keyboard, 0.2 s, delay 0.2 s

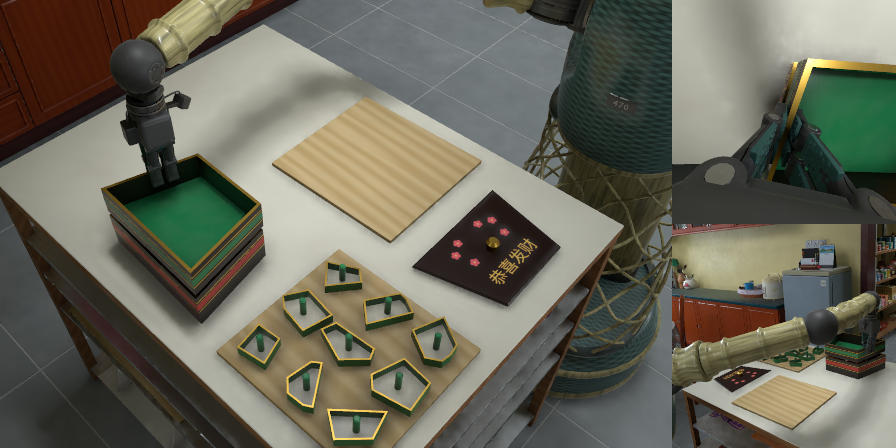R -326 917 958, 0 100 -4, 52 -4 -86, 6. Base. Camera 1049, 0 74 67, 100 0 0

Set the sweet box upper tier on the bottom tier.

> f4 s1 x6
